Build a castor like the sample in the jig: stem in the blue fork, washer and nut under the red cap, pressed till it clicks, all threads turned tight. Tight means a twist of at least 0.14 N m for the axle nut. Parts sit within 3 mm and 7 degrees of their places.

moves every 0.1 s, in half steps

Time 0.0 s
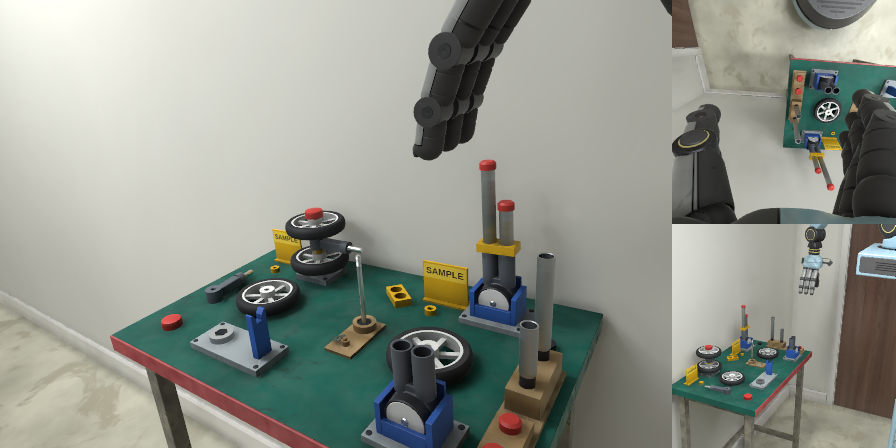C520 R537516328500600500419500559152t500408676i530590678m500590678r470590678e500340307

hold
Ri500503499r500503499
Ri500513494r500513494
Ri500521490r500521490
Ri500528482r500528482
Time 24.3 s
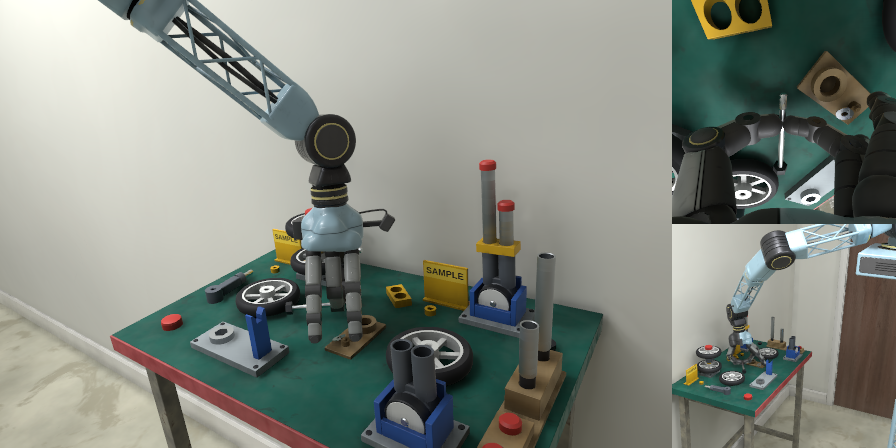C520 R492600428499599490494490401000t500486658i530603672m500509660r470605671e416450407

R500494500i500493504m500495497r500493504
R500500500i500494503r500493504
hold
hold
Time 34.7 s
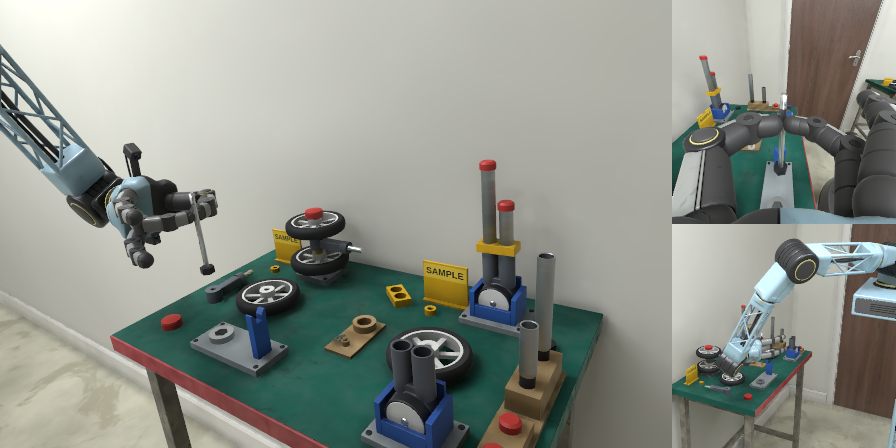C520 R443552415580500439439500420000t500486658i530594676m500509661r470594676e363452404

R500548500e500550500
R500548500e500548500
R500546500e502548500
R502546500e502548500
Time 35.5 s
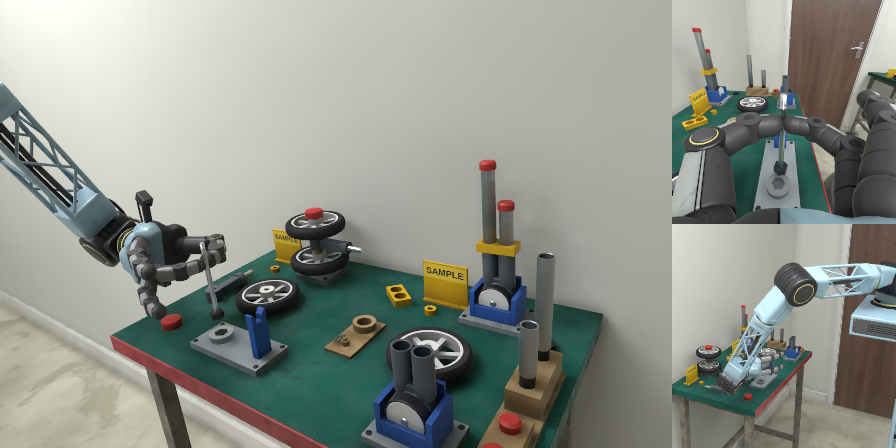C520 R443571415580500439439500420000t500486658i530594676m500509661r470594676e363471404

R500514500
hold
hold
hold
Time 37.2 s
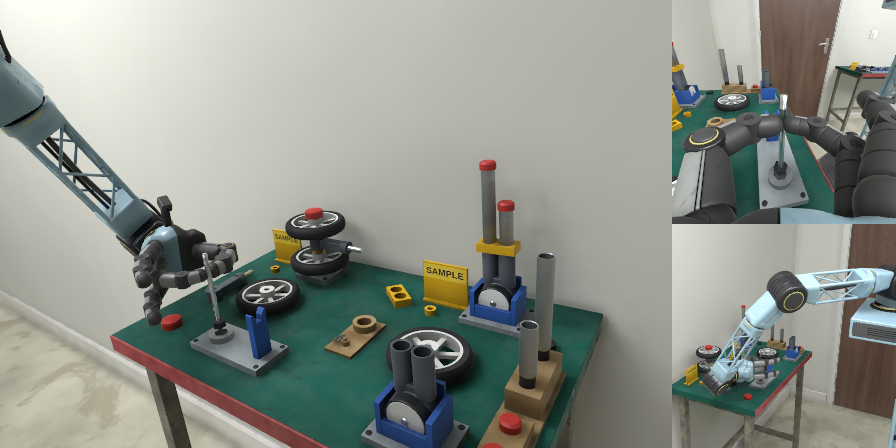C520 R442575416564500423423500436000t500486658i530594676m500509661r470594676e375480408

R500504498
R502506498
R502508500
R500508500
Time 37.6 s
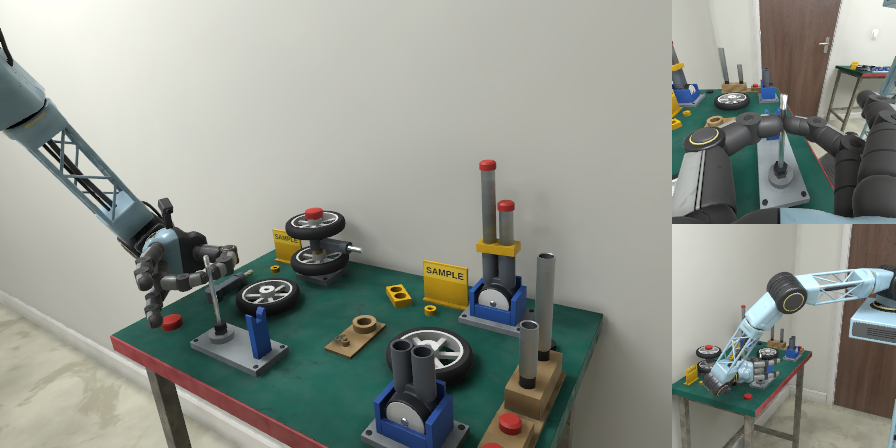C520 R442576416564500423423500436000t500486658i530594676m500509661r470594676e375481408

R500510500
R500510500
R500510500
R500510498
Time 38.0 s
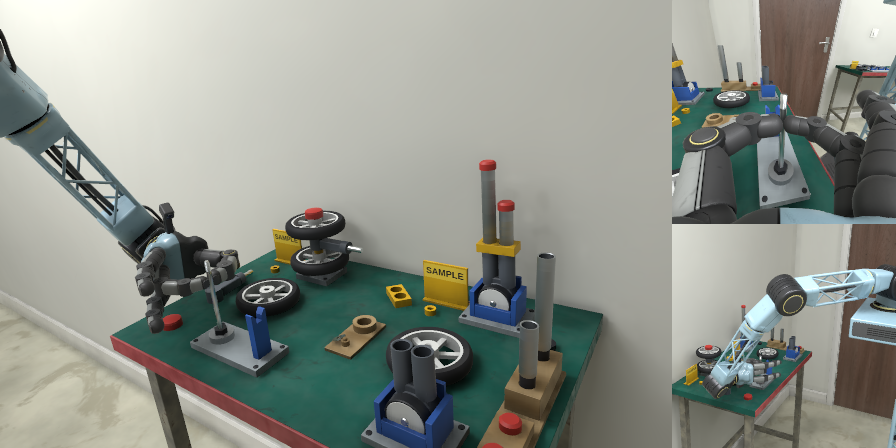C520 R442579416564500423423500436000t500486658i530594676m500509661r470594676e376483408

R500512498
R500510500t500502498m500498499
Rt500500499m500499500
Rt500499500m500501500
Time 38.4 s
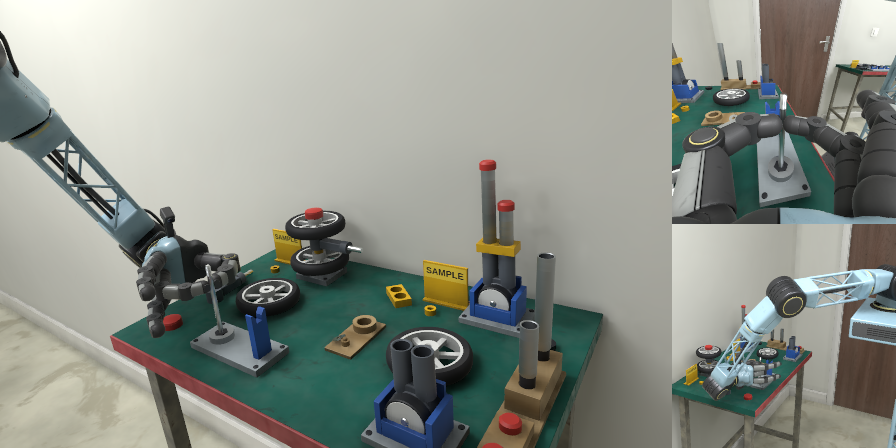C520 R442580416564500423423500436000t500486658i530594676m500509661r470594676e376485408

Rt500499500
Rt500499500m500502500
Rt500498500i500502499m500502500r500502499
Rt500495500i500511495m500507500r500511494
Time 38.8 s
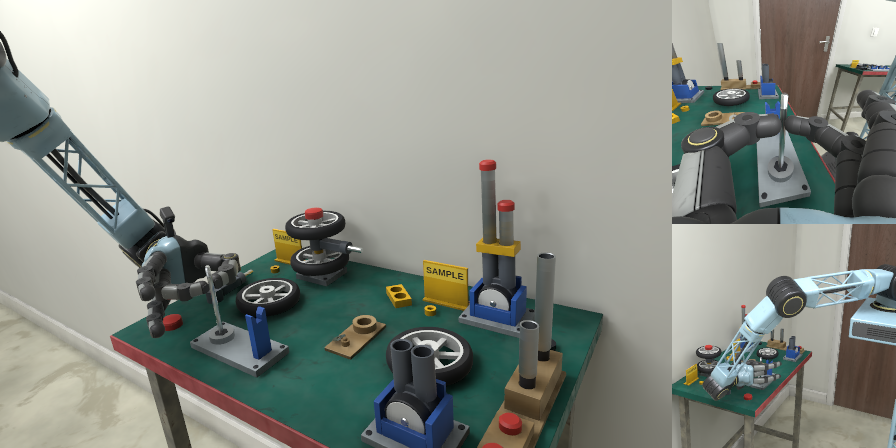C520 R442580416564500423423500436003t500485658i530594676m500511661r470594676e376485408

Rt500492500i500516491m500509499r500517491
Rt500490501i500521488m500511500r500522487
Rt500493500i500519487r500518489
Rt500497500i500514490m500504500r500514490
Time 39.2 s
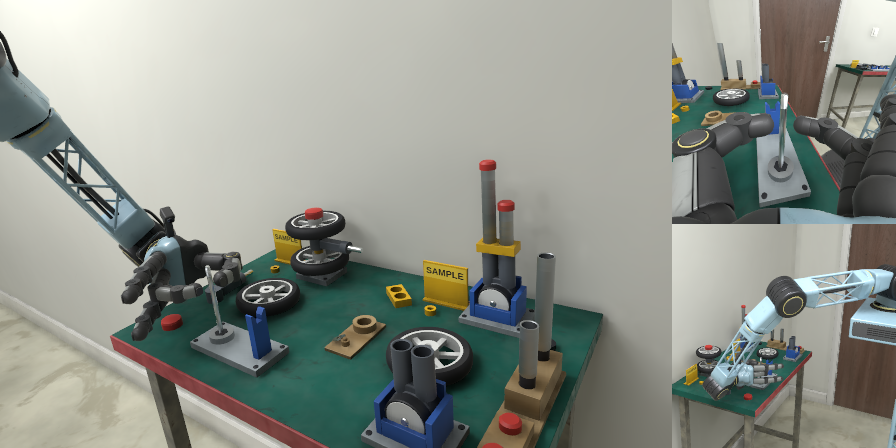C520 R442580416564500423423500436023t500476658i530618663m500522661r470619662e376485408

Rt500499500i500508493
Ri500505496r500504496
hold
Rr500502498
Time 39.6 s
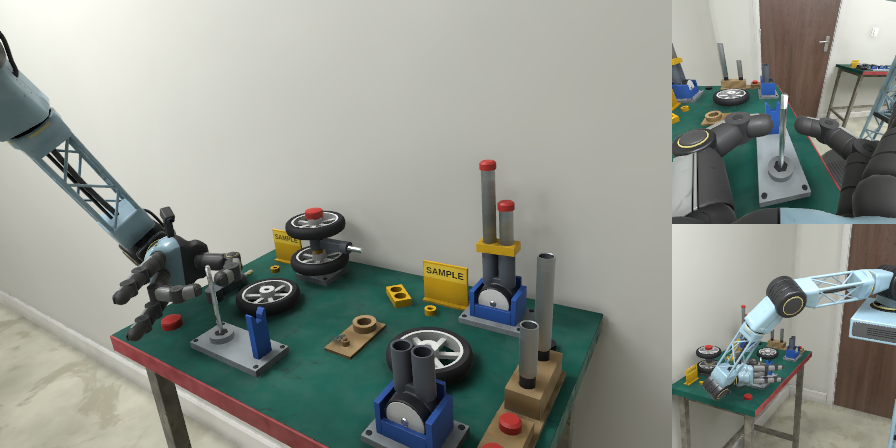C520 R442580416564500423423500436024t500475658i530625657m500522660r470621660e376485408

Rr500505496
Rr500505496
Rr500503497
hold
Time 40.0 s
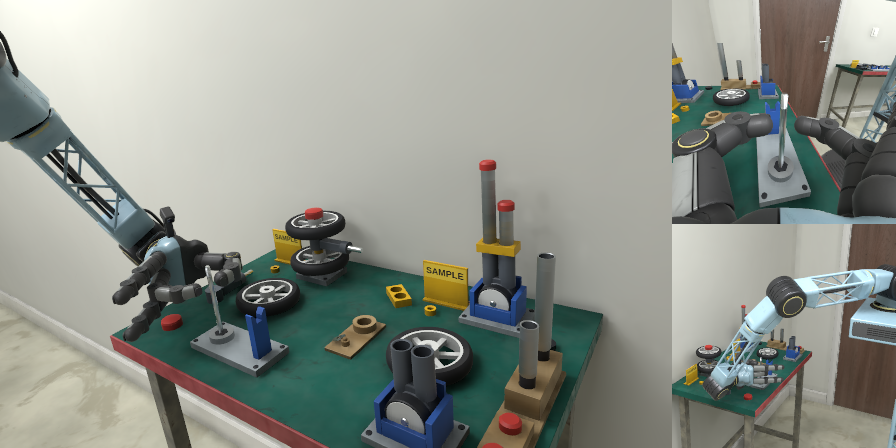C520 R442580416564500423423500436024t500475658i530624657m500522660r470624658e376485408

R500488500
R500468500r500503497
R500452500e490458498
R500444500e490452498
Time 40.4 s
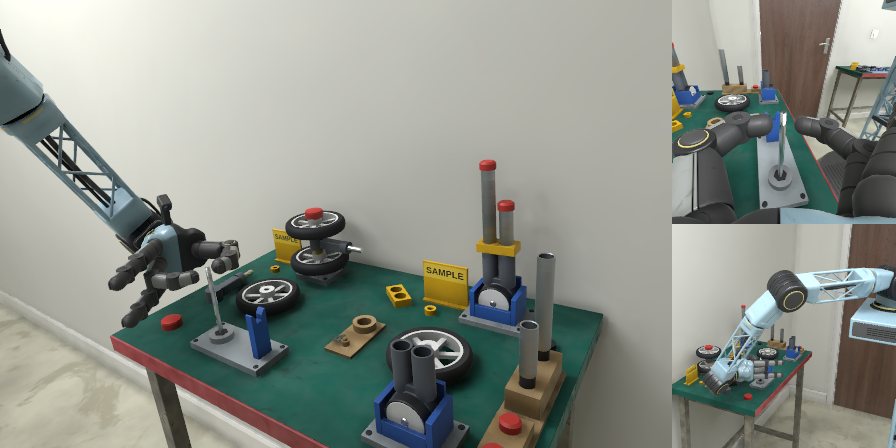C520 R442575416564500423423500436024t500475658i530624657m500522660r470622659e375479408

R500454500506504506500e498440496
R502472500519510517500
R504488500533514525500r500503497e522410497
R504492502543518530500e532390491
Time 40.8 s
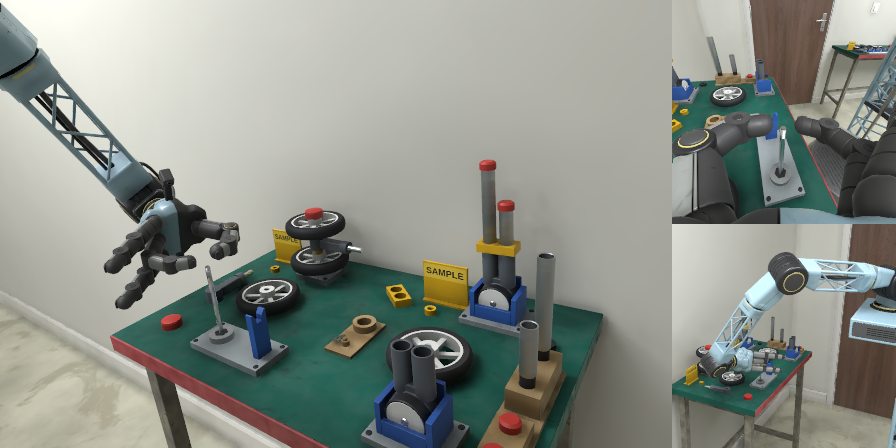C520 R443569416557521421419500441024t500475658i530624657m500522660r470623659e377464407

R500492502549520534500e545372484
R502490500551522534500e559366478
R504490498553520532500e563364468
R504492498555520530500e567366460
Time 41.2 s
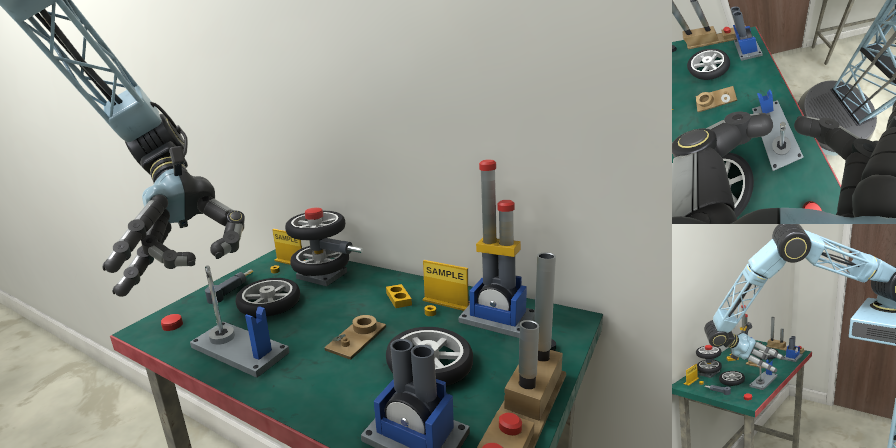C520 R443568416540555427412501452024t500475658i530624657m500522660r470622659e387438402

R504492498557520530500e570370450
R504492496557522528500e574374443
R504494494559522526500e578380435
R504494494561522524500
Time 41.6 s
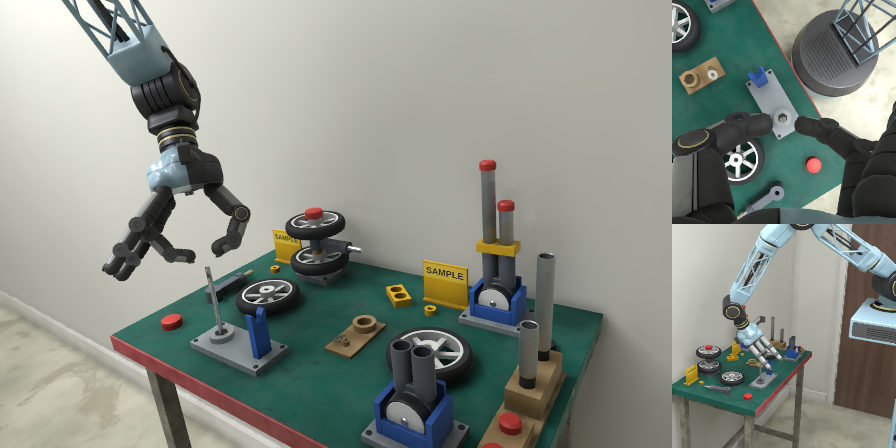C520 R443568415515589457405500468024t500475658i530624657m500522660r470622659e401413391

R504496494563520522500
R504496494561520518500e589414427
R504496492552518514500
R504498494538512509500
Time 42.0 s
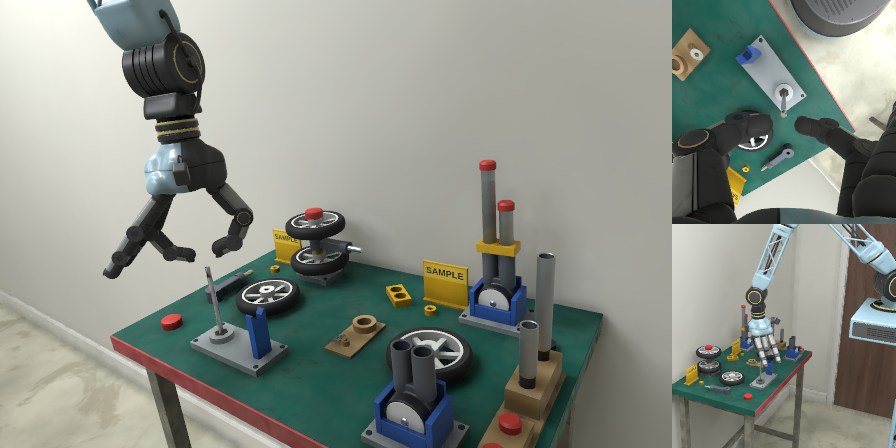C520 R443568415502600493402500481024t500475658i530624657m500522660r470622659e418395377

R502500498522506507500
R500500500
hold
hold
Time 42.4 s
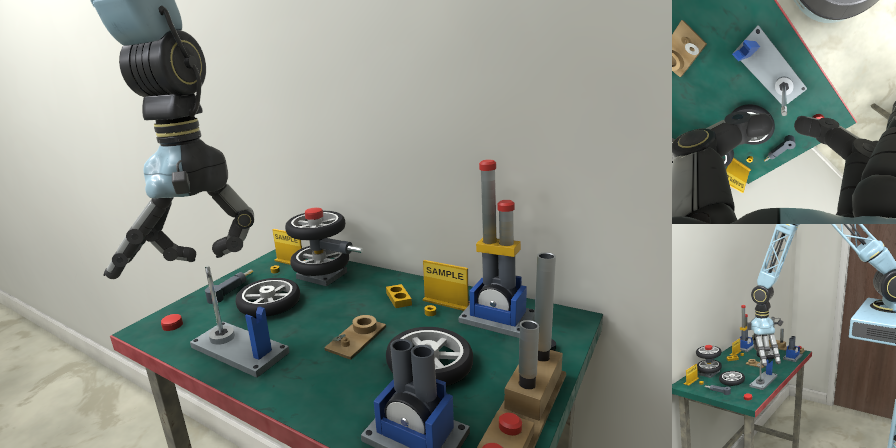C520 R443568415500600500401500483024t500475658i530624657m500522660r470622659e424393373

R502500502t500499500m500501500
R504500506t500496500m500505500
R506502512t500492500m500508500
R509504518t500489501m500511500
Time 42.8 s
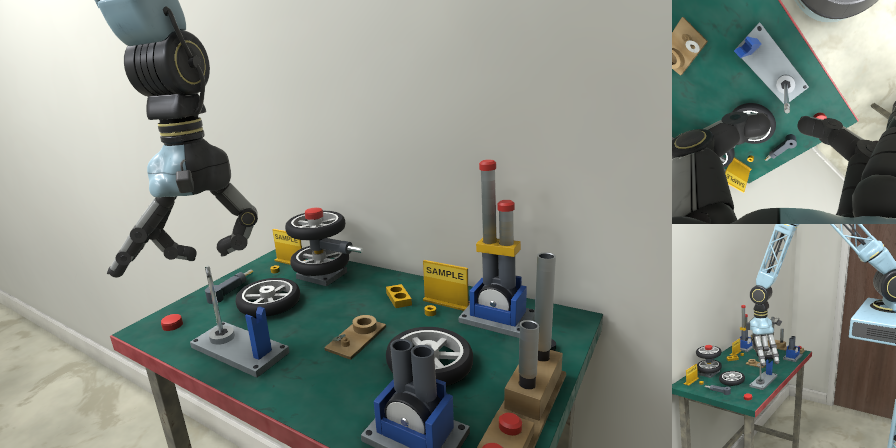C520 R444568417499600500402499483033t500471658i530624657m500527660r470622659e425393374

R513508524500498500500t500488504m500511504
R515510529t500488509m500512509
R517514535t500488513m500508511
R517518539500498500500t500489514m500512514
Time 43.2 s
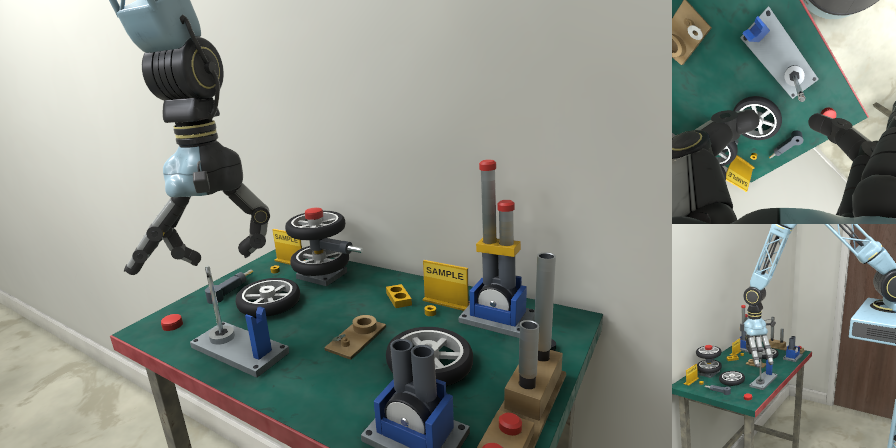C520 R447571423499600499402499482061t500457668i530624657m500541670r470622659e427397377

R519520541t500489510m500511510
R521522543500498500500t500490506m500512506
R521524543500496500500t500489502m500511502
R521528543t500489500m500511500e513536526
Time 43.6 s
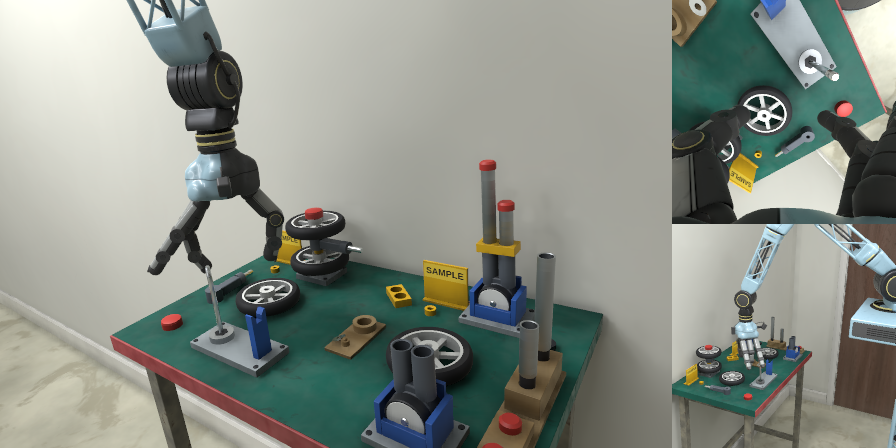C520 R451575432499600499402499479088t500443677i530624657m500555678r470622659e430404382

R519528541502498502500t500488499m500512500e511536526
R519530539502498502500t500488499m500512499e513538524
R519532537502498500500t500487500m500512500e515540523
R517534533500496500500t500487500m500512500
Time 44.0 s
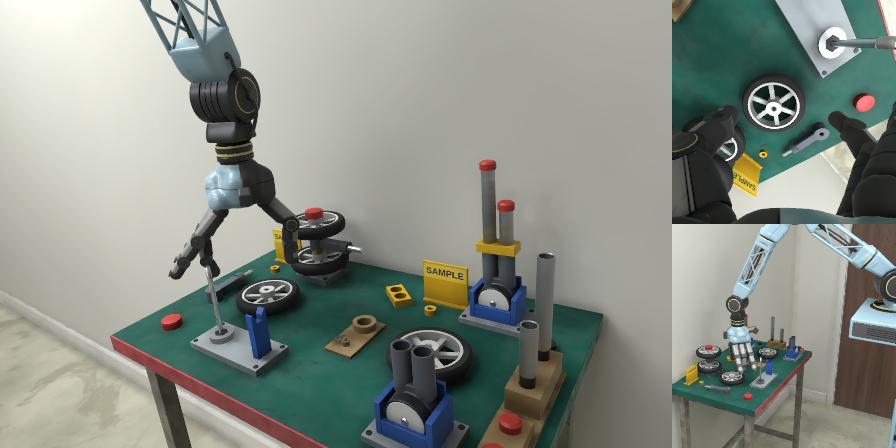C520 R455582440498600499402498478116t500430676i530624657m500569678r470622659e432412387

R513534526m500509500
R509532522t500494500
R505530516
R504524510
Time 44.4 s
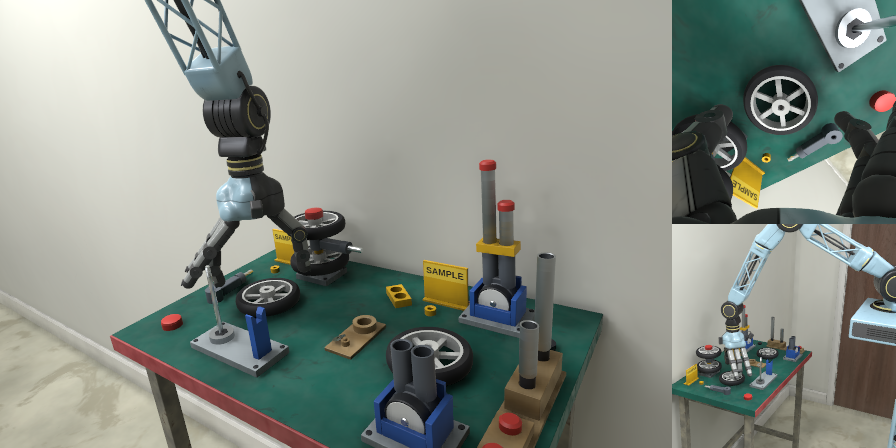C520 R457589444498600499403498477130t500422676i530624657m500576678r470622659e435419391

R504518504502498500500
R502514502
hold
hold
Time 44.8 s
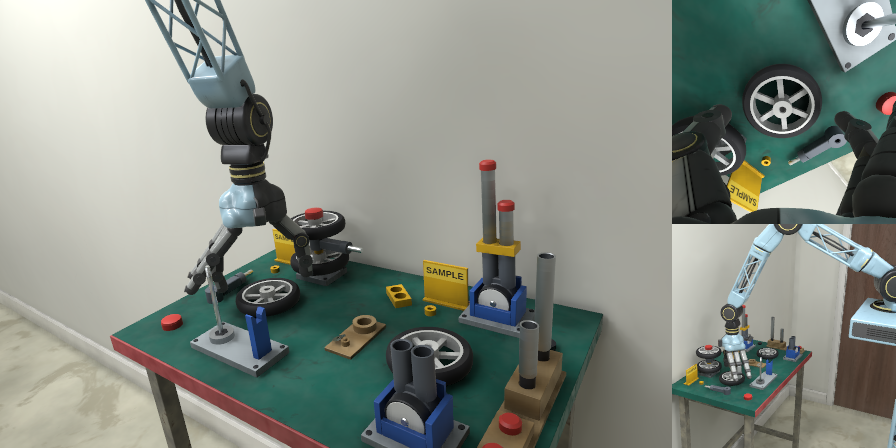C520 R457591445498600499403498476131t500422676i530624657m500576678r470622659e436422392

hold
hold
R500512500
R500526502
R500534502
